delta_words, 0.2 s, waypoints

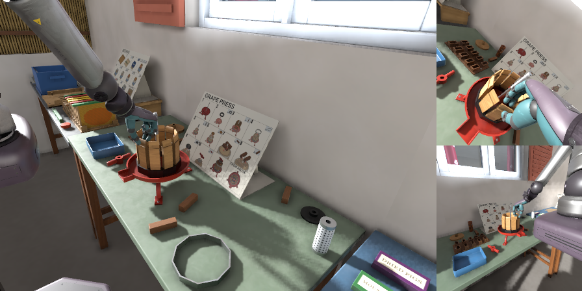R -228 368 737, 1 100 7, 56 -6 83, 17, tips 15 31 124, 23 62 126, 6 63 125, -10 40 62, -22 40 57. Base. Camera 569, 2 46 89, 100 -5 0

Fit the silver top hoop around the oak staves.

R right 7 up 37 near 7 tipnear 1 open 1t500500500i500500500m500500500r500499502l500500501 B500500500
